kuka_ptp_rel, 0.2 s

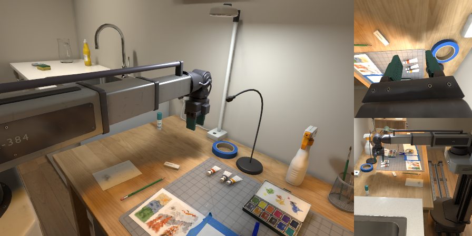R joints -6 140 140 0 -90 89, 724 76 153, -1 1 -100, 99 13 -1, 54. Torso joints 626. Camera 136 -388 502, 66 64 -40, 71 -70 5

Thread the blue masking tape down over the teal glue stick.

PTP_REL {A1 2.79, A2 19.8, A3 19.8, A4 -0.08, A5 -0.20, A6 5.50}
GRIP(44.4)
